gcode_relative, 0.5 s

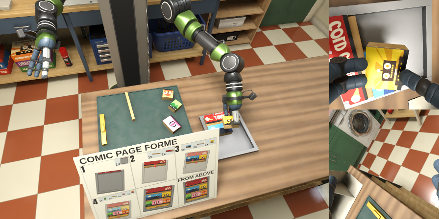R 472 -212 257, 81 -18 -56, -50 -69 -51, 126, tips 0 -75 146, 12 74 147, -12 74 147. L 523 513 80, 25 15 -96, 97 1 25, 38, tips 0 27 129, 12 -28 131, -12 -28 131. Base. Camera 966 219 794, -56 2 -83, -2 100 4

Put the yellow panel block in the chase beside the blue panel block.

T1 G91 G1 X0.6 Y1.0 Z-0.1
T2 G91 G1 X-3.6 Y31.8 Z-24.4 A-7.7 B10.2 C7.3 S22.8
